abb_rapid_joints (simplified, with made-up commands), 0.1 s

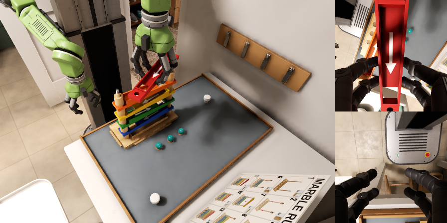R joints -9 -54 15 116 31 -99 -51, 134 -186 811, -9 0 -100, 0 100 0, 44, tips 18 -30 146, 18 30 147, -18 30 146, -18 -30 147. L joints -37 -26 85 59 70 -160 -49, 383 -31 1067, 1 0 -100, 92 40 0, 31, tips 18 22 146, 18 -24 146, -18 -24 146, -18 23 146. Torso joints 831. Base. Camera 751 -303 1446, -48 44 -76, 62 78 6
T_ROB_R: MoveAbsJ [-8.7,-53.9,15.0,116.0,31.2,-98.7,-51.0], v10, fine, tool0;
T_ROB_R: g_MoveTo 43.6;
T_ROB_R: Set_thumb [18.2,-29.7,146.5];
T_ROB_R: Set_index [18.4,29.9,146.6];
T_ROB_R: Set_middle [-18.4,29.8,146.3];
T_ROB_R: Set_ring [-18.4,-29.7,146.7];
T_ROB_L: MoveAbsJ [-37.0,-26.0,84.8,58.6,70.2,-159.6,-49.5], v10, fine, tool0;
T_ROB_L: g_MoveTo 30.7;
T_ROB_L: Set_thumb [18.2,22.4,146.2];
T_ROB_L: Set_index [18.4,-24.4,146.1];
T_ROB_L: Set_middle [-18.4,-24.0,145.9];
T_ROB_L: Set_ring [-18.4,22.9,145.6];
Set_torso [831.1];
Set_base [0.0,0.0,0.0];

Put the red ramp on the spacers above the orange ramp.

T_ROB_R: MoveAbsJ [-8.7,-53.9,15.0,116.0,31.1,-98.7,-51.0], v10, fine, tool0;
T_ROB_R: g_MoveTo 43.7;
T_ROB_R: Set_thumb [18.2,-29.8,146.5];
T_ROB_R: Set_index [18.4,30.0,146.6];
T_ROB_R: Set_middle [-18.4,29.4,146.2];
T_ROB_R: Set_ring [-18.4,-29.8,146.7];
T_ROB_L: MoveAbsJ [-39.6,-29.4,84.3,63.2,72.7,-162.3,-59.3], v200, fine, tool0;
T_ROB_L: g_MoveTo 16.0;
T_ROB_L: Set_thumb [18.2,2.4,138.3];
T_ROB_L: Set_index [18.4,5.4,133.4];
T_ROB_L: Set_middle [-18.4,3.9,134.9];
T_ROB_L: Set_ring [-18.4,-3.1,135.6];
Set_base [-0.1,-0.1,0.0];
